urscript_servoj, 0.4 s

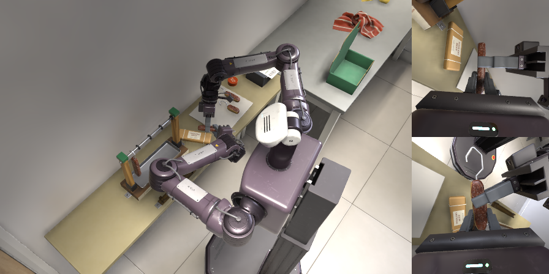R joints 111 61 -111 109 -72 35 112, 419 -197 934, -20 44 -87, -44 76 48, 29. L joints 88 -4 -105 113 -47 -70 41, 388 -211 928, 73 -54 -42, 15 -47 87, 16. Torso joints 664. Base. Camera -26 623 2230, 27 -49 -83, -86 -51 2
servoj([1.9296, 1.0702, -1.9294, 1.8952, -1.2549, 0.6081, 1.9462]) # right
rq_move(187) # right
servoj([1.5435, -0.0613, -1.8393, 1.9737, -0.8205, -1.2189, 0.7084]) # left
rq_move(218) # left
set_torso([0.664])
set_base([0.000, 0.000, 0.0000])

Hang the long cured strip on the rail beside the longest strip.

servoj([1.9310, 1.0692, -1.9293, 1.8967, -1.2569, 0.6057, 1.9473]) # right
rq_move(148) # right
servoj([1.5424, -0.0608, -1.8384, 1.9744, -0.8228, -1.2206, 0.7085]) # left
rq_move(222) # left
set_base([0.000, 0.000, -0.0001])
